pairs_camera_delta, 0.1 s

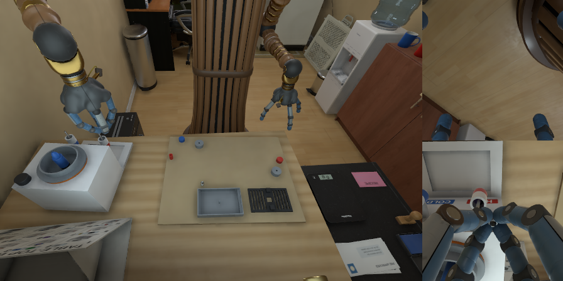R -375 -47 678, -3 65 76, 68 57 -46, 8, tips 0 -13 179, 14 0 178, -1 14 179, -14 0 179. L 394 -151 1121, 7 64 76, -97 21 -9, 195, tips 0 110 179, 110 0 179, 0 -110 179, -110 0 179. Base. Camera 1492, 4 -65 -76

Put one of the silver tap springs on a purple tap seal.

R: position x=-22 y=-2 z=-3 rotation rx=+0.1 ry=-0.5 rz=-0.1 grip=-8 thumb thumb_x=+0 thumb_y=+6 thumb_z=-3 index index_x=-8 index_y=-2 index_z=-5 middle middle_x=+0 middle_y=-10 middle_z=-5 ring ring_x=+9 ring_y=+2 ring_z=-5 | L: position x=+0 y=+0 z=+0 | base forward=+0 left=+0 turn_left=+0.0
